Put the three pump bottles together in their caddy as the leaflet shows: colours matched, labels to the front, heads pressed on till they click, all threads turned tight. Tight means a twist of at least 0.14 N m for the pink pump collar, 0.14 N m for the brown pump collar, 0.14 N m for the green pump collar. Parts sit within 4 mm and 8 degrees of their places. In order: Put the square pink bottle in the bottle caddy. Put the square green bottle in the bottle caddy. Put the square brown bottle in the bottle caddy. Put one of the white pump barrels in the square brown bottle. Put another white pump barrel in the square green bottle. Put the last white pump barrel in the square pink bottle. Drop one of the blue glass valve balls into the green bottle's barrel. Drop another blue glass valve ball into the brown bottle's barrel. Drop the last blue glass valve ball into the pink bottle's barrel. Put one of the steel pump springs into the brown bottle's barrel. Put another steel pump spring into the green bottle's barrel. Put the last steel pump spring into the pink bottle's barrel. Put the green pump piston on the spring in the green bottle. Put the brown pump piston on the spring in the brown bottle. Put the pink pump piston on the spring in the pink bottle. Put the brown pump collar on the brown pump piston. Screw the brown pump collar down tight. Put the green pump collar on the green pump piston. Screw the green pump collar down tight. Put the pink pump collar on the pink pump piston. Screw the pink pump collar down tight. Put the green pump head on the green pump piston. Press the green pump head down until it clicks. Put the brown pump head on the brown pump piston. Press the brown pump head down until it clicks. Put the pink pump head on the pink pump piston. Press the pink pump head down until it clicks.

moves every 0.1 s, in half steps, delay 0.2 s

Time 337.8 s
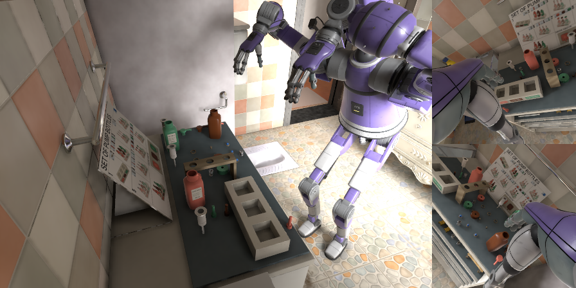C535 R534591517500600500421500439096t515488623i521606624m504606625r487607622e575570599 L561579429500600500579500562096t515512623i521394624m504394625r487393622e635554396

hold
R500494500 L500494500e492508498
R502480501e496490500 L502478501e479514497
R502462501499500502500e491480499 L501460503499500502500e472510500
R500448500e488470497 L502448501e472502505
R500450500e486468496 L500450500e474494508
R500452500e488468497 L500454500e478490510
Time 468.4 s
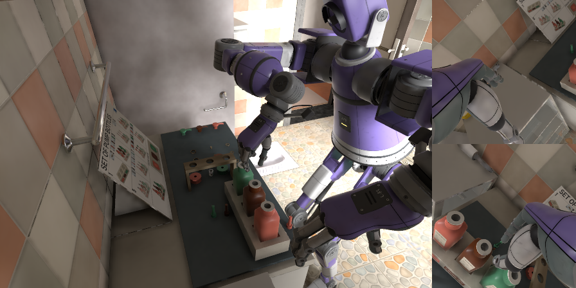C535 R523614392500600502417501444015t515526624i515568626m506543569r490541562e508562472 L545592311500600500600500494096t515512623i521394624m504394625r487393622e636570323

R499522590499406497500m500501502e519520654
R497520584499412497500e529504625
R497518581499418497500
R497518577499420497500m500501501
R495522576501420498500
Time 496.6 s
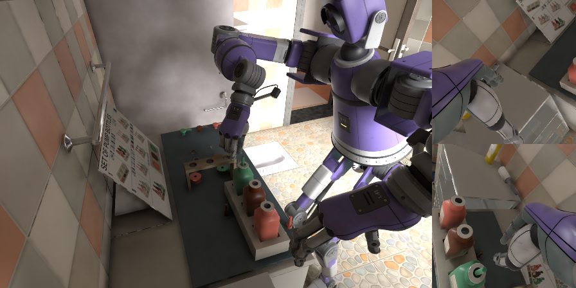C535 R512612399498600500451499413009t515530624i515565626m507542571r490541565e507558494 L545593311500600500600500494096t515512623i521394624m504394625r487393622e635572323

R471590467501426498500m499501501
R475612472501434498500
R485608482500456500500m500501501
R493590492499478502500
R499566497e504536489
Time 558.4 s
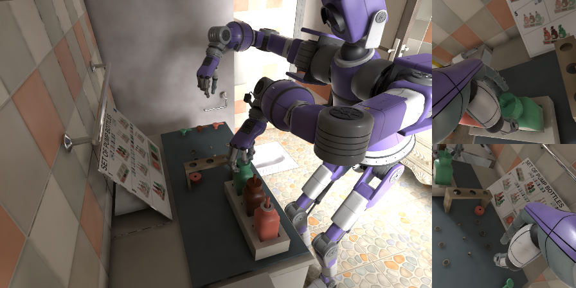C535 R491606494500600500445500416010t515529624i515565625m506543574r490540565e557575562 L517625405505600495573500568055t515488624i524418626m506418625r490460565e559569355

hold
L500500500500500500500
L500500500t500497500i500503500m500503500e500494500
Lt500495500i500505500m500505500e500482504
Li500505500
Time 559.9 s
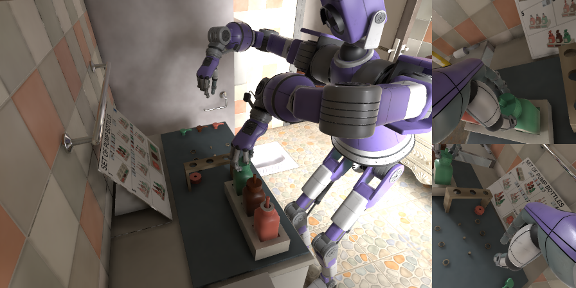C535 R491607494500600500445500416010t515529624i515565625m506543574r490540565e557575562 L517625406500600500574500567038t515481624i524429625m506429625r490460564e560557356

L501500498502618501500m500510497r500500497e584508424
L501502498502608501500t500480495r500500497
L501502498502598501500r500499497
L501502498503584499500
L499500497501574498500
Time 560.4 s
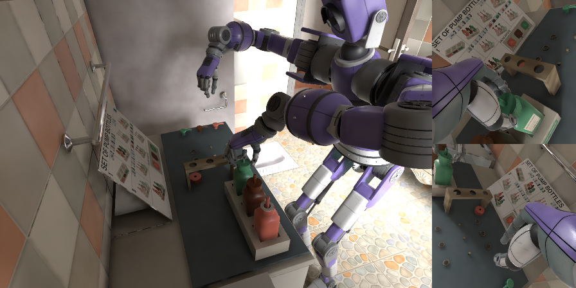C535 R491606494500600500445500416010t515529624i515565625m506543574r490540565e557575562 L517625406500600499598499479036t516481625i525430625m506429625r490460560e579558337

L498500499500572500500t501479495r500499498
L498500499502572501500e493518500
L498500499503574499500
L498500499501576498500r500499499
L500502500498590499500
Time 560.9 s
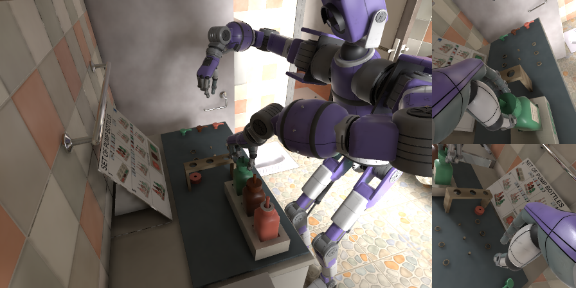C535 R491606494500600500445500416010t515529624i515565625m506543574r490540565e557575562 L517625405500600500560500420036t516481624i525430625m506429625r490458557e582560335

L500502500500606500500e437538544
L500502500500618500500
L500502500500622500500
L500502500497622501500e421508588
L500502500497616501500
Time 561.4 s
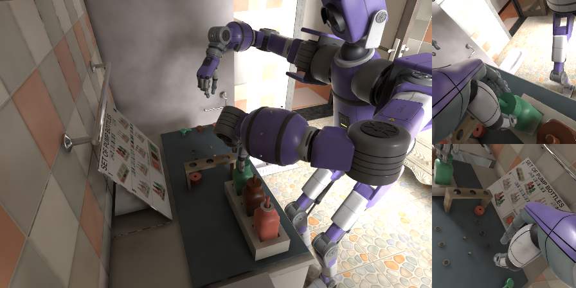C535 R491607494500600500445500416010t515529624i515565625m506543574r490540565e557575562 L517625405500600501466501406036t516481624i525430625m506429625r490457556e569571343

L498500499497576501500
L498500499
hold
L501500498497500501500
hold
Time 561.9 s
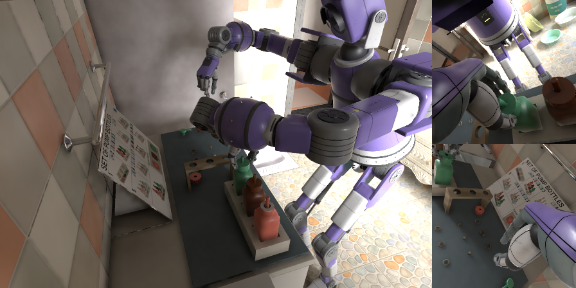C535 R491607494500600500445500416010t515529624i515565625m506543574r490540565e557575562 L517625406500600501415501448036t515481624i525430625m506429625r490457556e556573359

hold
Lt501486498i498507499m500506499
Lt500497500i500502500m500501500
Lt500501500i500499500m500499500
L498500499500492500500t500501500i500499500m500499500
L498502499500452500500t500501500i500498500m500498500e522494466
L500502500500406500500t500502500i500498500m500498500
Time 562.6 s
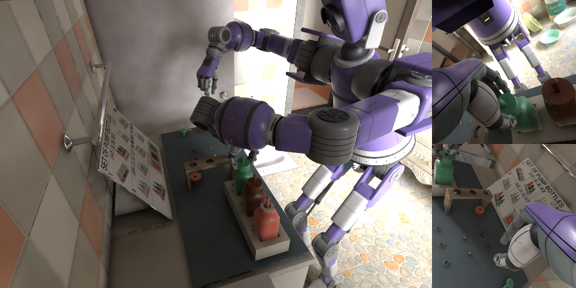C535 R491606494500600500445500416010t515529624i515565625m506543574r490540565e557575562 L517625405500600500415500448038t515482625i525429626m506428625r490457556e556573359

L501500498500384500500t500505500i500493500m500494500r500501502e568494415
L501498498500380500500t500503500r500501505
L500498500502380501500i499496500r500501505e579472428
L500498500502384501500r500501506
L500498500503398502500r500501505e559444462
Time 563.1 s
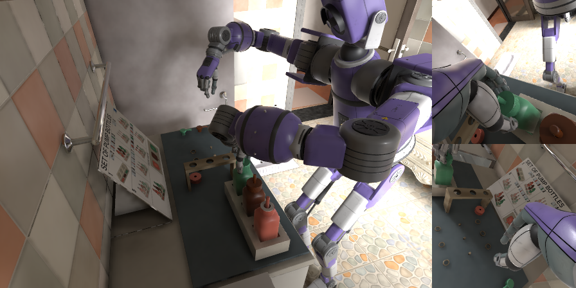C535 R491607493500600500445500416010t515529624i515565625m506543574r490540565e557575562 L517626405500600499477499403050t515486625i525422626m506422625r490458558e569571344

L502500501503418502500r500501504
L502498501502424501500
L502498501502430501500
L502500501500434500500e507466504
L502500501500436500500
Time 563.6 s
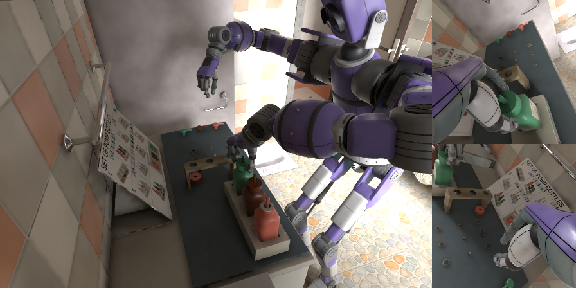C535 R491607494500600500445500416010t515529624i515565625m506543574r490540565e557575562 L517626405500600499561499420051t515486625i524421626m506421625r490460565e581557336

L499500502500432500500
L497498501500420500500t500499500
L497498501502408501500
L497500501499396502500e439504545
L499500502499388502500e423498569
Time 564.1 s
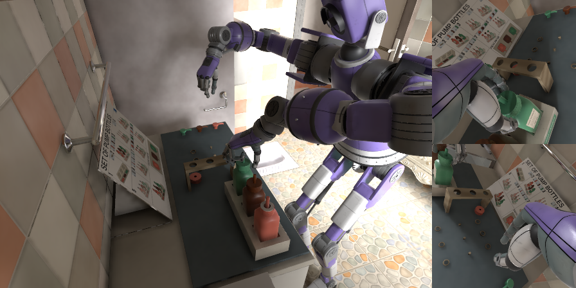C535 R491606493500600500445500416010t515529624i515565625m506543574r490540565e557575562 L517626405501600500596499472051t515486625i524421626m506421625r490460566e580553338

L499500502500382500500e419498585
L500502500498380499500
L502500501498410499500e447506567
L502500501498460499500
hold
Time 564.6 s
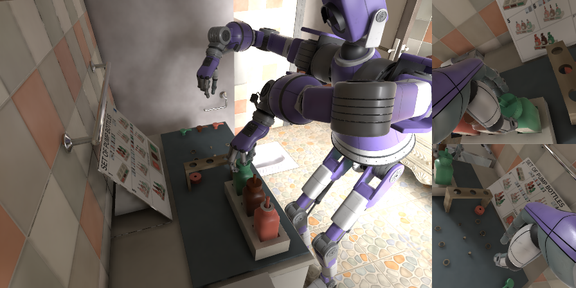C535 R491607494500600500445500416010t515529624i515565625m506543574r490540565e557575562 L517625405499600501573500569050t515486625i524421626m506421625r490460566e562555355

hold
Li500501500m500501500
Lt500495500i500505500m500505500
hold
Lt500495500i500506500m500505500
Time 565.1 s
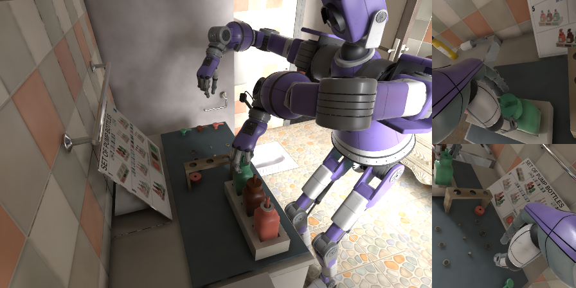C535 R491606494500600500445500416010t515529624i515565625m506543574r490540565e557575562 L517625405500600500559500580050t515486625i524421626m506421625r490460566e559555359

Lt500495500i500506500m500505500
Lt500500499i500506500m500505500
Lt500499500i500502500m500501500
L500500500500502500500t500490498i499504499m500502499
L500500500500510500500t501481496i499507498m500505498r500500497
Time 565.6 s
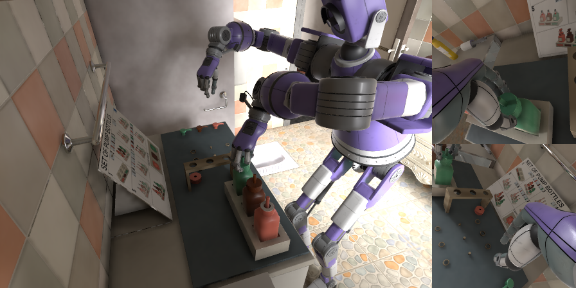C535 R491607494500600500445500416010t515529624i515565625m506543574r490540565e557575562 L517625405500600500560500580039t515482625i524428626m506428626r490460566e559555359

L500500500500548500500t502476494i499510497m500508497
L500502500500590500500t502479495i499511497m500509497r500500497e551490437
L501502498500612500500i499512497m500510497r500500497
L503500499501620498500
L503500499501616498500r500500497e578504430
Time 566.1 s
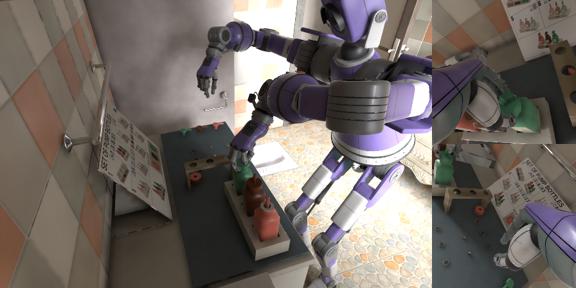C535 R491607494500600500445500416010t515529624i515565625m506543574r490540565e557575562 L517626406500600500583500556036t515480624i524428625m506429625r490460563e564554353

L503502499502610501500e563490456
L500500500502598501500t501479495m499509497r500499497
L501500498503576499500e520484493
L499500497503566499500
L498500499500566500500r500499499e501528491
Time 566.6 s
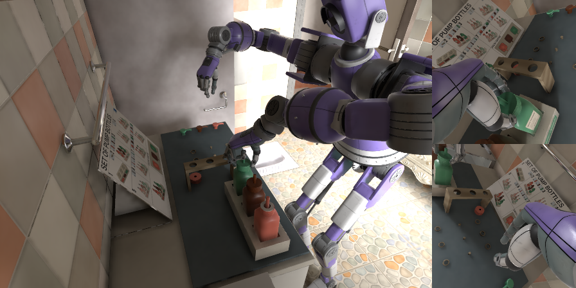C535 R491606494500600500445500416010t515529624i515565625m506543574r490540565e557575562 L517626406500600499591499459036t516480624i524428625m506429625r490459558e581552338

L498500499500568500500
L501500498501572498500
L500502500501578498500
L500502500500594500500
L498502499500608500500
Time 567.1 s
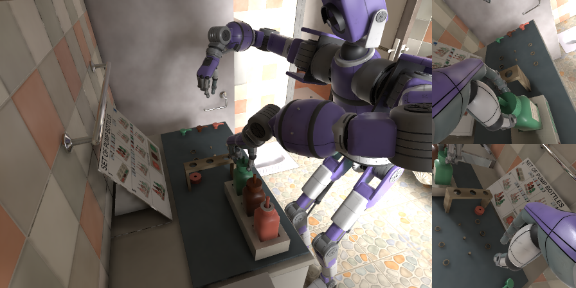C535 R491607494500600500445500416010t515529624i515565625m506543574r490540565e557575562 L517626405500600500550500413036t516480624i524428625m506429625r490458556e581560336

L500502500500616500500e424528562
L500502500498620499500
L500500500497618501500t500479495r500499499
L500502500497614501500e434500586
L498500499497576501500
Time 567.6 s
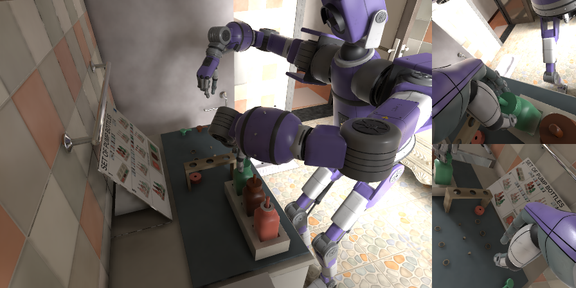C535 R491607493500600500445500416010t515529624i515565625m506543574r490540565e557575562 L517626405500600501465501406036t516480624i524428625m506429625r490458556e565572348

L498500499497530501500
L499500497497506501500t500482496i499511498m501507498
Lt499485497i499509498m501505499
hold
Lt500490498i499506499m500504499
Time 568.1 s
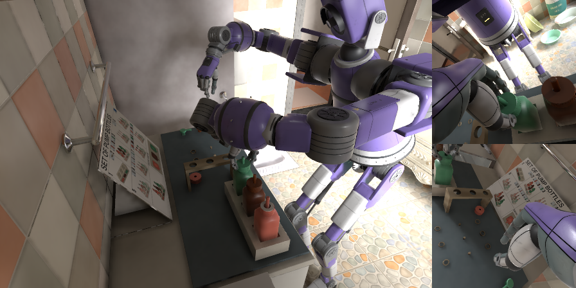C535 R491606494500600500445500416010t515529624i515565625m506543574r490540565e557575562 L517626405500600501415501448036t515480624i524428625m506429625r490457555e556572360

Lt501497500i500502500m500502500
Lt501500500i500499500m499500500
Lt501501500i500499500m500499500
L500500500499490502500t500501500i500498500m500498500
L500502500499448502500t500502500i500498500m500498500
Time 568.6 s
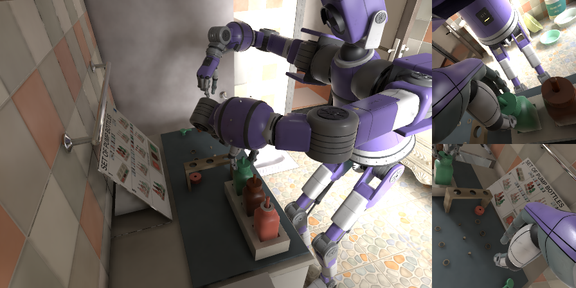C535 R491607494500600500445500416010t515529624i515565625m506543574r490540565e557575562 L517626405500600500415501448040t515482624i524427626m506427625r490457555e556572360

L500502500500406500500t500505500i500494500m500494500r500501502e549498431
L501500498500384500500t500503500m500494500r500501505
L501498498500384500500m500496500r500501505e577482420
L500500500502380501500m500499500r500501505
L500498500503386502500r500501505e573464443
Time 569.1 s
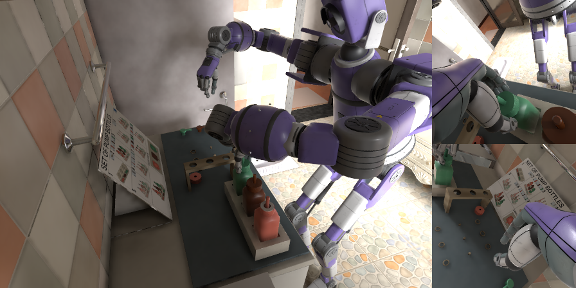C535 R491607493500600500445500416010t515529624i515565625m506543574r490540565e557575562 L517626405500600498466499406050t515486624i524421626m506421625r490458559e565571348

L500498500503402502500r500501504e556452463
L502496501503422502500r500501503e537438484
L501498503502430501500
L500500500500434500500
L502500501500436500500e506454510
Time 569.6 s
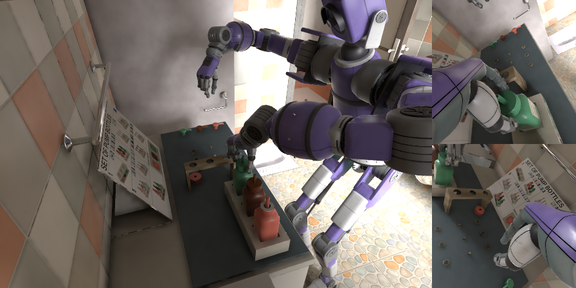C535 R491606494500600500445500416010t515529624i515565625m506543574r490540565e557575562 L517626405500600499552500415051t515486624i524420626m506420625r490460565e580560336

L502498501502438501500e501484505
L500500500502440501500
L498500499500430500500
L497500501500414500500
L499498502500402500500e449502540
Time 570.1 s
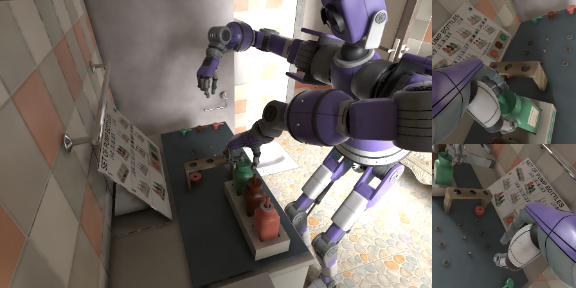C535 R491606494500600500445500416010t515529624i515565625m506543574r490540565e557575562 L517626405500600500590500457051t515486624i524420626m506420625r490460566e581551338

L499498502500394500500
L499500502499386502500e423494578
L498500499497382501500
L500500500498398499500
L502500501498442499500
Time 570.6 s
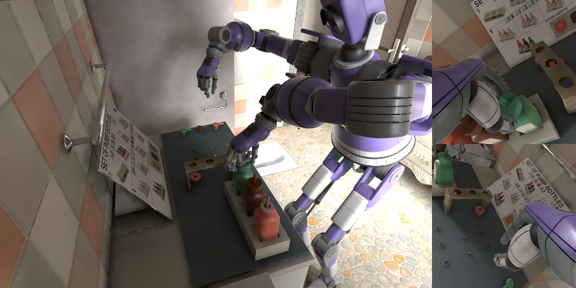C535 R491606494500600500445500416010t515529624i515565625m506543574r490540565e557576562 L517626405499600501588500548051t515486624i524420626m506420625r490460566e568552349

hold
hold
hold
Lt500495500i499505500m500505500
hold
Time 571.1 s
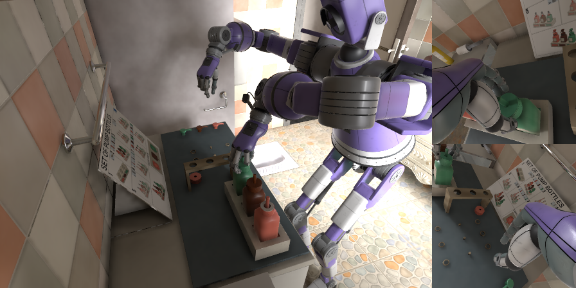C535 R491606493500600500445500416010t515529624i515565625m506543574r490540565e557576562 L517626405499600500565500576051t515486624i524420626m506420625r490460566e560554358

Lt500495500i500506500m500505500
Lt500496500i500506500m500505500
Lt500501500i500506500m500505500
L500502500500502500500i500501500m500505500
Lm500505500
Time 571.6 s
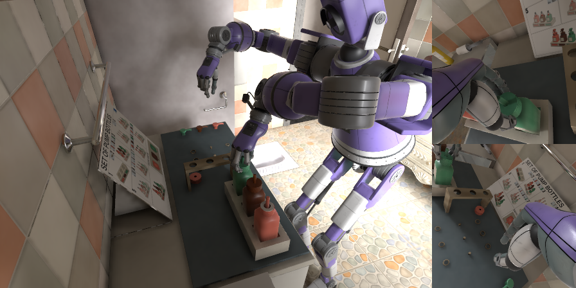C535 R491607494500600500445500416010t515529624i515565625m506543574r490540565e557576562 L517626405500600500565500576039t515482625i524427626m506428625r490460566e560554358

L500500500500508500500t500497500i500503500m500501500
L500500500501546498500t501489499i499507499m500503499r500500499e525492468
L500502500501590498500t501482497i499510498m500506498r500500497
L501502498500612500500t501478495i499511497m500509496e570494423
L501502498500614500500r500500497
